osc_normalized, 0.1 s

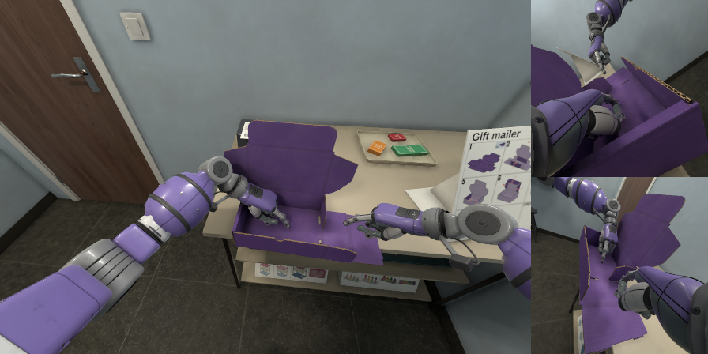R 435 -237 867, 3 19 -98, 62 77 17, 0, tips 32 78 94, 28 110 121, 6 40 64, -10 38 59. L 488 32 820, 0 -15 -99, 3 99 -15, 0, tips 33 -78 94, 29 -110 121, 5 -40 64, -10 -37 59. Base. Camera 148 7 1358, 70 6 -72, 9 -100 0

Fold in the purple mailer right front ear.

[-0.114, -0.064, -0.001, -0.026, -0.027, 0.034, 1.00, 0.000, 0.000, 0.000, 0.000, 0.000, 0.000, 0.000, 0.000, 0.000, 0.000, 0.000, 0.000, 0.000, 0.000, 0.000, 0.000, 0.000, 0.000, 1.00, 0.000, 0.000, 0.000, 0.000, 0.000, 0.000, 0.000, 0.000, 0.000, 0.000, 0.000, 0.000, 0.000, 0.000, 0.000]
